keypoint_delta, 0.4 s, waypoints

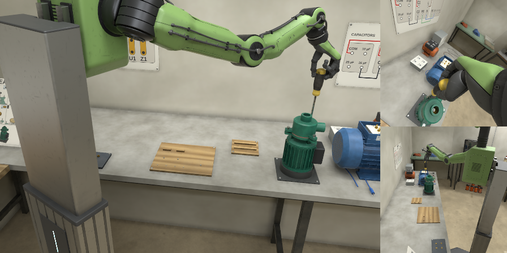R 480 380 1167, -11 99 11, 99 11 1, 25, tips 16 26 125, 24 64 125, 6 68 124, -10 41 58. Base. Camera 767, 1 46 89, 100 -2 0

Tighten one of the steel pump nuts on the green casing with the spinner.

R466520450586466610550462582t501522493i499494498m501490497r500501499 B500500500
